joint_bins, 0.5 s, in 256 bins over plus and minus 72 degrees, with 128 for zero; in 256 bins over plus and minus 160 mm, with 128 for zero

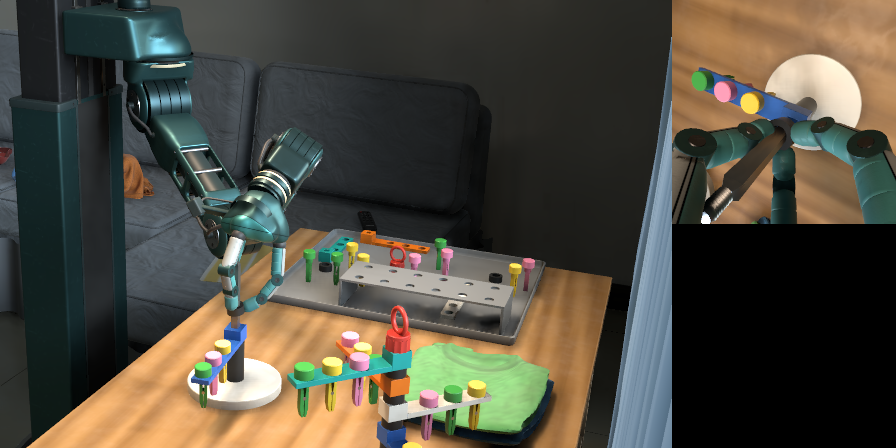R joints 37 55 86 -53 -97 -145, 446 -444 140, -6 -36 -93, 18 91 -37, 14, tips 0 -18 152, 13 8 151, -12 7 151. Torso joints 417. Base. Camera 965 -1640 702, -28 90 -32, 95 31 5

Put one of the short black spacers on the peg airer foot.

128 130 127 128 127 127 56 128 116 130 138 134 130 116 135 130 128 128 128 128
